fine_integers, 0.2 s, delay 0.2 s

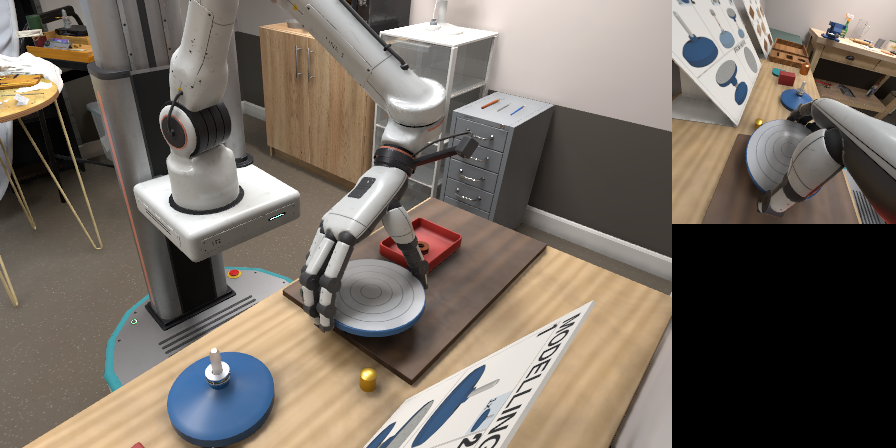R 623 -20 811, 35 -7 -93, -18 -98 1, 136, tips 22 -13 174, 30 159 170, 5 156 174, -18 151 171, -40 150 143. Camera 961 -417 1273, -62 57 -54, 67 74 1
62295,-1961,81105,30362,-2690,5640,13630,2198,-1340,17403,3004,15927,16974,488,15612,17373,-1823,15147,17133,-3981,15026,14317

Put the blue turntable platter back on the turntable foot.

62282,-1930,81810,30393,-2708,5640,13520,2180,1975,17727,2899,14039,17567,556,14391,17562,-1768,14571,17299,-3969,15034,14311
